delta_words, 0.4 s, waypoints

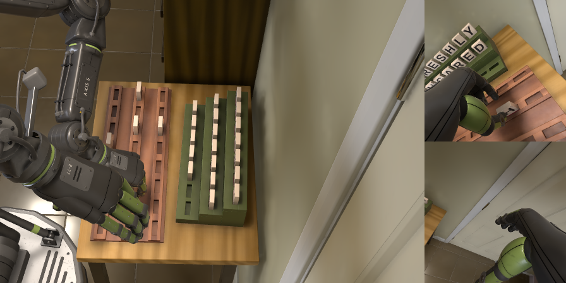R -115 746 369, 0 100 0, 99 0 -13, 96, tips 15 -12 123, 21 106 124, 4 106 125, -13 107 122, -28 104 102. L -121 1162 617, 0 100 1, -100 0 1, 13, tips 15 -27 124, 15 -67 125, 7 -43 74, -10 -40 66, -22 -39 59. Base. Camera 1235, 5 83 55, 100 -6 0

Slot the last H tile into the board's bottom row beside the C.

R right 0 L left 1 down 25 tipnear 1 close 5t500496501i500504500m500500500r499500500l500500500 B500500500
